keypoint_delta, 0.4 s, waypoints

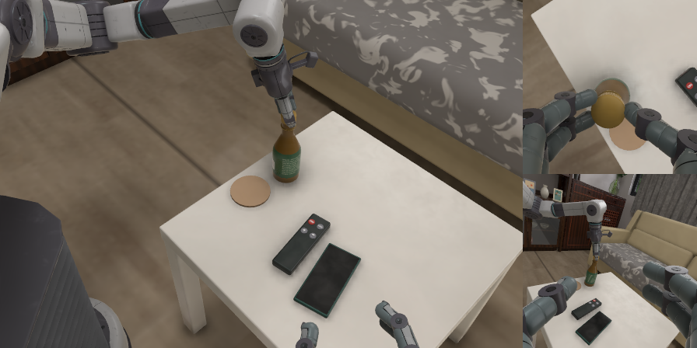R 88 487 229, -1 7 100, 94 -33 3, 61, tips 0 -40 145, 12 38 146, -12 38 146. L 56 691 789, 26 96 11, 17 7 -98, 24, tips 0 21 145, 12 -19 146, -12 -20 146. Camera 1327, 0 74 67, 100 0 0

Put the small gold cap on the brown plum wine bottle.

R500500500496502500504498500t500500500i500500500m500500500 L501509500497500515502502485t500491497i500506498m500507498
